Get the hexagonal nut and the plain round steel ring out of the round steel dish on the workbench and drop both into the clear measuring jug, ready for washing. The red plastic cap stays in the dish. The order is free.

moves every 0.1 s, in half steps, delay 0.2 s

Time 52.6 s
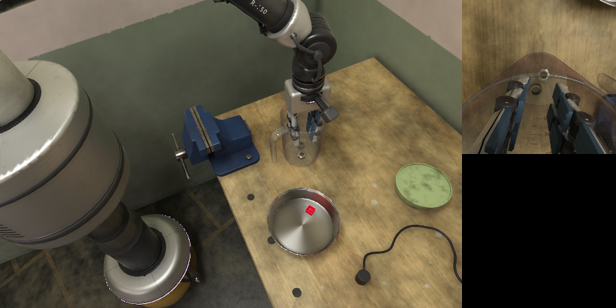C554 R524651368500600500401500483029e460535363

R500484500
R500464500
R501438498
R498418499
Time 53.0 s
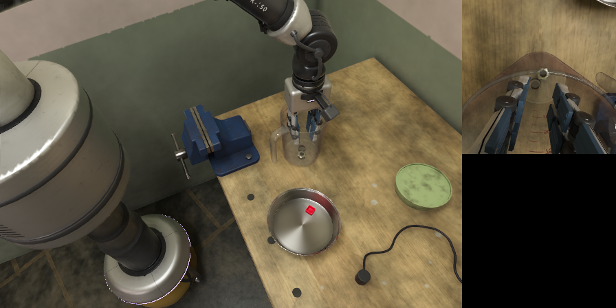C554 R524648368500600500401500483029e460535363

R500404500
R500402500500500500540
R500402500500500500540
R500406500499500502540
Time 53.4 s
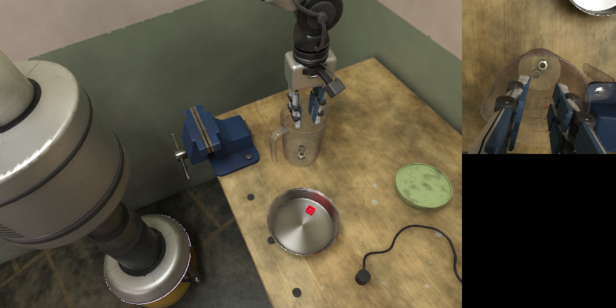C554 R524631368500600500401500483029e457523362

R500412500499500502540
R500422500500500500540
R500442500502500501540
R500466500501500503540
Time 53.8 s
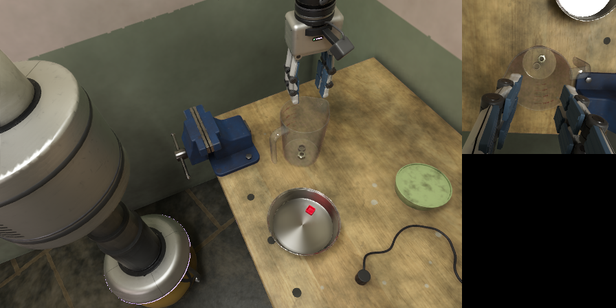C554 R524611368500600500401500483052e452511362

R502484501500500500540
R500496500500500500540
R500500500500500500537
hold
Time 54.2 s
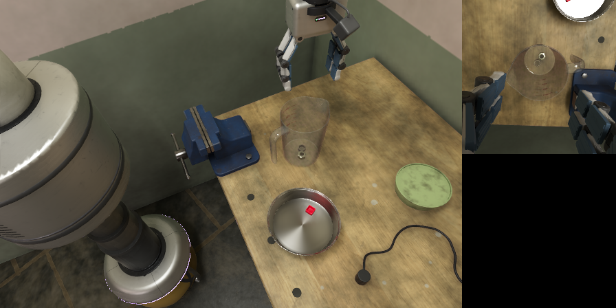C554 R524604368500600500401500483087e449507362

R500502500
hold
hold
hold
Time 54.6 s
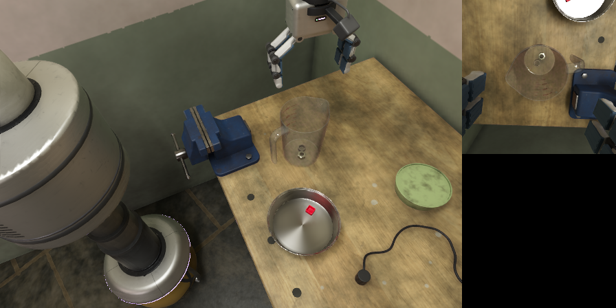C554 R524604368500600500401500483120e449507362

hold
hold
hold
hold
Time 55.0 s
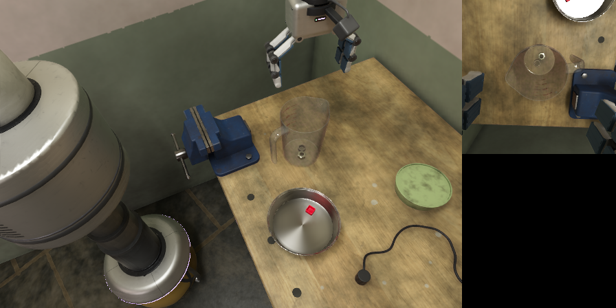C554 R524604368500600500401500483120e449507362

hold
hold
hold
hold
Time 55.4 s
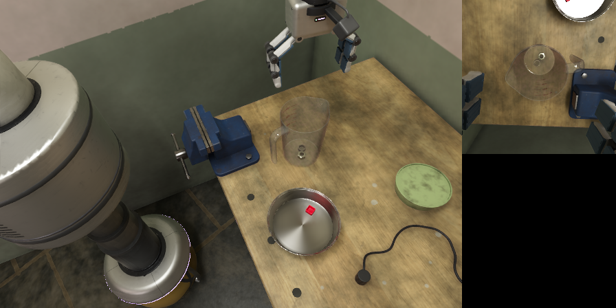C554 R524604368500600500401500483120e449507362

done
